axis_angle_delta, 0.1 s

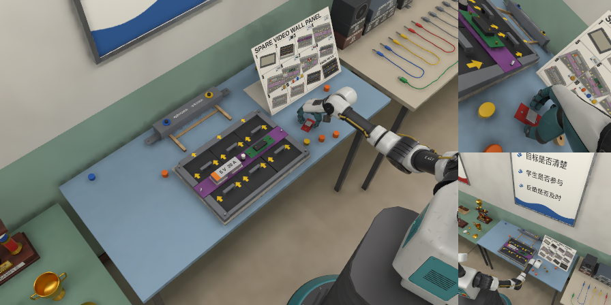R 540 -482 18, 0 0 -100, 100 3 0, 38, tips 15 20 125, 24 73 126, 6 74 125, -10 40 66, -22 39 59. Base. Camera 202 589 1367, 32 -47 -82, -83 -56 -1

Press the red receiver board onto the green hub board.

position: -0.1 0.0 0.0; gripper: 2.8; thumb: 0.0 0.6 0.0; index: 0.0 -0.6 0.0; middle: 0.0 -0.5 0.0; ring: 0.0 0.0 0.0; little: 0.1 0.0 0.0
base: 0.0 0.0 0.0
